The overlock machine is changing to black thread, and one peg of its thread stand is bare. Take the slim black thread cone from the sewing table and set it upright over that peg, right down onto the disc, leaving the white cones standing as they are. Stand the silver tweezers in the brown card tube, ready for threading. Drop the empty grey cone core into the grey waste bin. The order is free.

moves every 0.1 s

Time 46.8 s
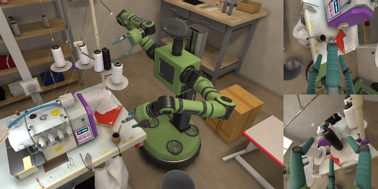C541 R464627498419526447445502584092e469617584 L484673401433569525441429538060e588652402

hold
hold
hold
hold
hold
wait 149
done
